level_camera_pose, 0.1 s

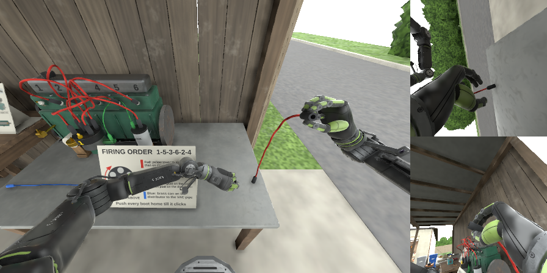R 265 190 295, -99 -4 -12, -2 -87 50, 14, tips 15 32 124, 24 60 126, 6 62 125, -10 43 56, -22 42 51. L 108 556 336, 53 64 56, -73 0 69, 34, tips 15 -22 124, 23 -71 125, 6 -71 126, -10 -40 66, -22 -39 60. Base. Head 0 41. Camera 678, 0 66 75, 100 0 0
R566548324401496488498413550014t500500500i500500500m500500500r500500500l500500500 L527639334553564556427500569034t500500500i500500500m500500500r500500500l500500500 B500500500 E500500

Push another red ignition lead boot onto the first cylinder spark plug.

R566548324401496488498413550000t501521492i497489496m499491496l501500500 Ll500501500
